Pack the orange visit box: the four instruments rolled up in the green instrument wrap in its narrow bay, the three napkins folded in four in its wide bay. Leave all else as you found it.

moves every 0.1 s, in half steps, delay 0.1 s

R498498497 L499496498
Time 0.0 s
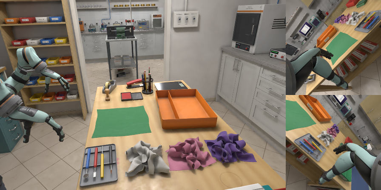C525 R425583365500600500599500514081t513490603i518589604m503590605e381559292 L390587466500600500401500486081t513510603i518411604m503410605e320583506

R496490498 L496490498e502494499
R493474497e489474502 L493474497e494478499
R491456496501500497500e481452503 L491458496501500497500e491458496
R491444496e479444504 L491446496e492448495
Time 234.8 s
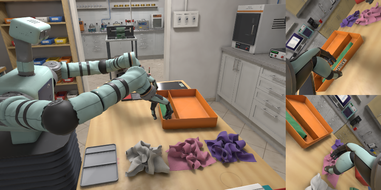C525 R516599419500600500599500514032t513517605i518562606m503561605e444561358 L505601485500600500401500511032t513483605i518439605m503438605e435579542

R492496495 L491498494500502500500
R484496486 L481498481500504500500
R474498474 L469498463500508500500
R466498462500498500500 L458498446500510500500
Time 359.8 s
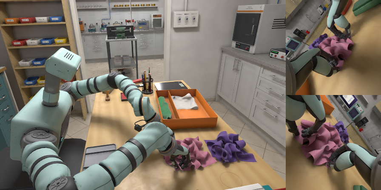C525 R530631383501600501595499531004t513531604i518547605m504550605e454592323 L520631410501600500403501524004t513469603i518454604m504451605e461580482

Lt500501500
Rt500501500i500499500m500499500 Lt500499500i500501500m500501500
Rt500504499i500497499m500498500 Lt500495499i500503499m500502500
Rt500508497i499494498m500497499 Lt501492498i500505498m500503499
Rm500497499 Lt501492498m500503499
Li499504498
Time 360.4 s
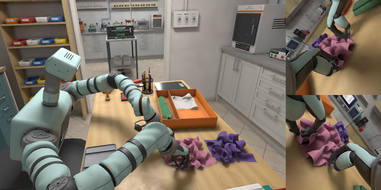C525 R530631383501600501595499531001t513533603i518546604m504547605e454592323 L520631410501600500403501524001t513467603i518455604m504452604e461580482

hold
Rt501506498 Li499505499
Lt501494498
Li500506498m500502499
Lt501493498
hold
R498492501 L498494501m500502500
R498486501 L498488501
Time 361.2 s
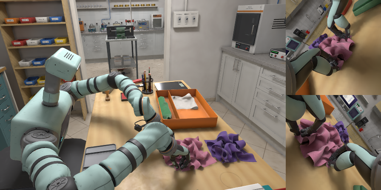C525 R530631383501600501595499531000t513533603i517545604m504546604e454592323 L520631410501600500403501524000t513467603i517455605m504454604e461580482

R497480502i500495498 L498482504
R497476502t501506498 L494476506t501492497i500506498m500503499
R494476502 L493476507499502498500
R491478501 L494478509
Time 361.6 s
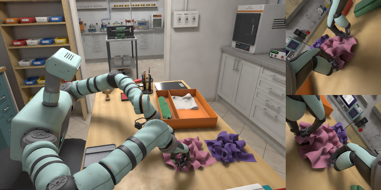C525 R530628383501600501595499531000t513534603i517545604m504546604e454591324 L520629410501600500403501524000t513467604i518455605m503454605e461579482

R487478499 L492478510500502500500i499507498
R485480498 L489480512
R482480497 L486480516500502500500
R479480497 L486480519e498486515
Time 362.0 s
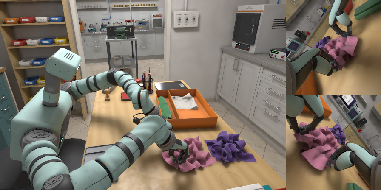C525 R528624383501600501595499531000t513534603i517545604m504546604e453589323 L519624412502600499403502525000t513467604i518456605m503454605e460577485

R476482496 L484482520500502500500t501491497e497486518
R473484496 L481484519e497490518
R476486496 L483488518500502500500
R482490497500500500500 L488492515
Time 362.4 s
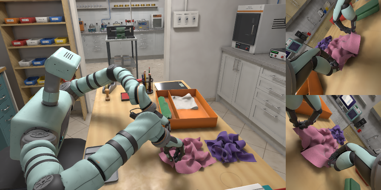C525 R523620381501600501595499531000t513534603i517545604m504546604e449587321 L516620416502600499404502527000t513467604i518456605m503455604e459573490

R490494499 L494494509m500503499
hold
hold
hold
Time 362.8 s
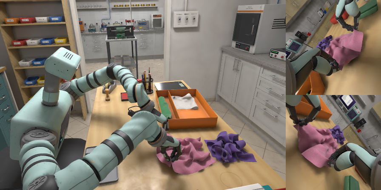C525 R521620381501600501595498531000t513534603i517545604m504546604e447587320 L514620417502600499404502527000t513467604i518456605m503455605e459572493

R497496502
L495496503
R492492503 L494492509
R489486505501500497500 L490486514
R486480504500500496500 L482480521501500497500
R482474505500500496500 L480476527501500494500
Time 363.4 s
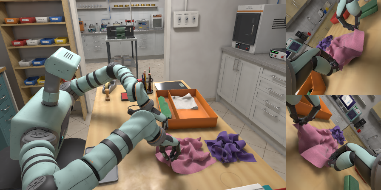C525 R520619381502600501595498531000t513534603i517545604m504546604e447586319 L514619419502600499404502527000t513467604i518456605m503455605e459571494

R479472508500500496500 L479474530
R481472507501500497500 L480472532501498497500
R481472507501500497500 L480472532501498497500
R480472506500500496500 L479474530502498496500
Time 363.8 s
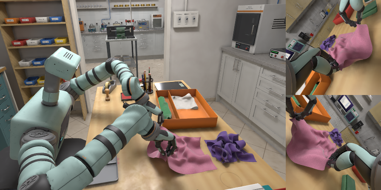C525 R516613382505600501595495531000t512534603i517545604m504546604e445585319 L510613425505600500404505527000t513467604i518456605m503455605e456566501

R480472506501500494500 L477474531
R481472507 L477472531501500497500
R481474507501500497500 L479472530501500497500
R481474507500500496500 L479474530502498496500
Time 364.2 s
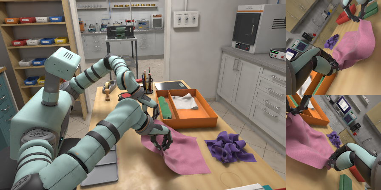C525 R513608383508600502595492531000t512534603i517545604m504546604e442583318 L506608431508600501404508526000t513467604i518456605m503455605e453562508

R481472507500500496500 L479474530502498496500
R480472506500500496500 L479472530501500497500
R478474507501500497500 L479472530501500497500
R481474507501500497500 L479472530501498497500
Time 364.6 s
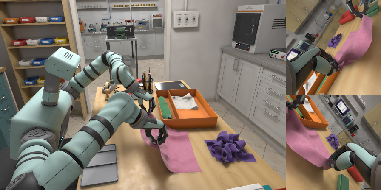C525 R509603384512599501594488531000t512534603i517545604m504546604e441582317 L502603438511599501404510526000t513467604i518456605m503455605e449558514

R484476505501500497500 L481478526501498497500
R489482505501500497500 L486484519
R493490504 L492488510
hold
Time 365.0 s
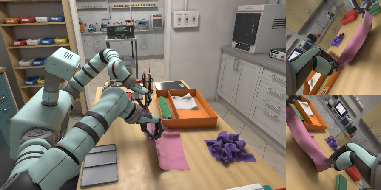C525 R506599385514599502594486531000t512534603i517545604m504546604e440581317 L498599443513599502404512525000t513467604i518456605m503455605e445556519

hold
hold
R496496500 L497498502
hold
R497496502
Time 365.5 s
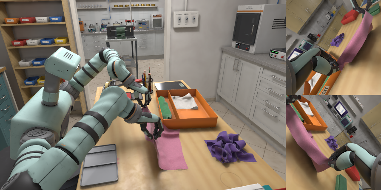C525 R506598385514599502594486531000t512534603i517545604m504546604e440581317 L498598443513599502404512525000t513467604i518456605m503455605e445556519

hold
L498498501499500498500
hold
R497494502499500498500 L497494502
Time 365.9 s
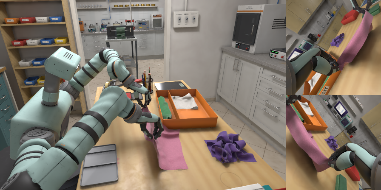C525 R506598386514599502594486531000t512534603i517545604m504546604e440581317 L498598443514599502404513525000t513467604i518456605m503455605e445556520

R496486500e501492502 L495486503
R494472502e498480501 L494472502502500499500e493480497
R494458502501500497500e497468502 L492458503501500497500e492468495
R493450500e498460504 L491450501e491462496
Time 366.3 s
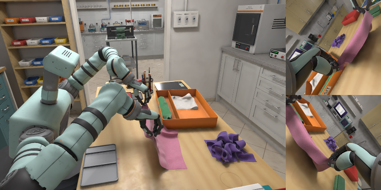C525 R506596386514599502594486531000t512534603i517545604m504546604e439578317 L498595443514599502404513525000t513467604i518456605m503455605e444553519

R494442502e502456506 L494444502e491460494
R497444502e503456508 L498444501e491462494
R499456503e499458506 L499454503e492466495
R501462502e498462504 L499462503e495470496
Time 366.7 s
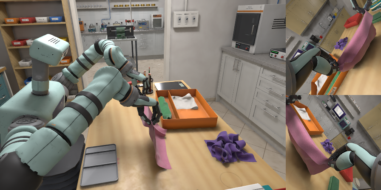C525 R505582385515599502594485530000t512534603i517545604m504546604e438568318 L497582443515599502404514525000t513467604i518456605m503455605e441544518

R499458503e499462506 L499460503e494468494
R497460502e498462504 L498462501e494468494
R497460502e498462504 L497462502e495468496
R498458501e499458506 L498458504e494466494
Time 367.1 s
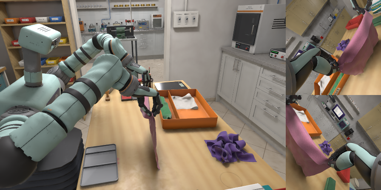C525 R505574385515599502594485531000t512534603i517545604m504546604e437560319 L497574443514599502404514525000t513467604i518456605m503455605e439536517

R499458503e499458506 L499458503e494468494
R499460503e499460506 L499460503e497472495
R499460503e499460506 L499462503e497472495
R499462503500500500500e499462506 L499462503e497472495
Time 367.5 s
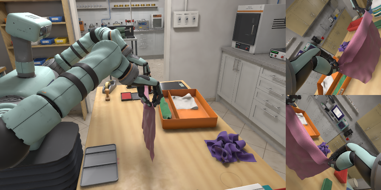C525 R505566385515599502594485531000t512534603i517545604m504546604e436550320 L497566443515599502404514525000t513467604i518456605m503455605e437528517

R498468501e500466504 L499468503500500500500e500476496
R501478502e499470503 L499480503e502484496
R501492502500500500500 L499492503e507498496
L499500503
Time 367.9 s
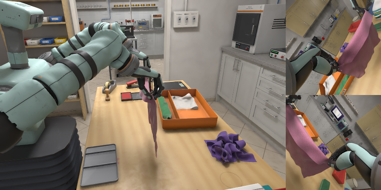C525 R506560385515599502594485531000t512534603i517545604m504546604e435542320 L498560443514599502404513525000t513467604i518456605m503455605e436522516

hold
hold
R497492502500500500500 L497492502500500500500
hold
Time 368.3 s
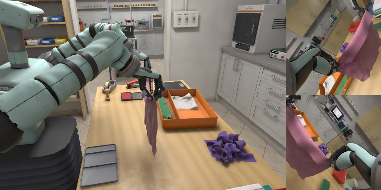C525 R506561385515599502594485531000t512534603i517545604m504546604e435542320 L498561443514599502404513525000t513467604i518456605m503455605e437523516

hold
hold
R497496502
hold
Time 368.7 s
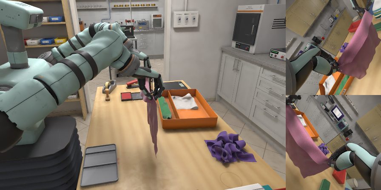C525 R506561385515599502594486531000t512534603i517545604m504546604e435542320 L498561443514599502404513525000t513467604i518456605m503455605e437523516

hold
hold
hold
hold
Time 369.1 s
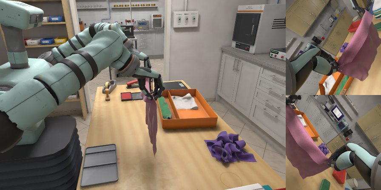C525 R506561386514599502594486531000t512534603i517545604m504546604e435542320 L498561443514599502404513525000t513467604i518456605m503455605e437523516

hold
hold
hold
hold
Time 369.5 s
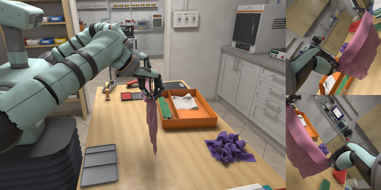C525 R506561386515599502594486531000t512534603i517545604m504546604e435542320 L498561443514599502404513525000t513467604i518456605m503455605e437523516

hold
hold
hold
hold
